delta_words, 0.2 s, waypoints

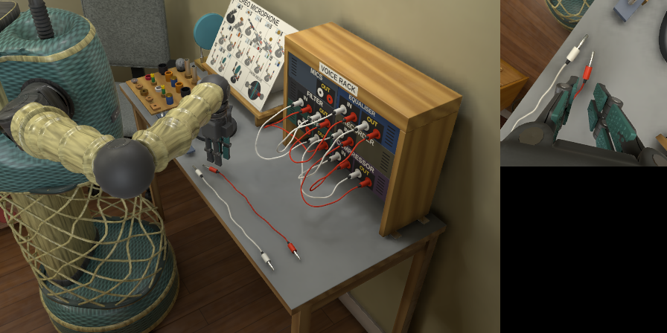R -121 947 1177, -2 100 0, 58 1 81, 27. Camera 1827, -2 65 76, 100 3 0

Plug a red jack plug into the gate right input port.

R down 8 tipaway 0
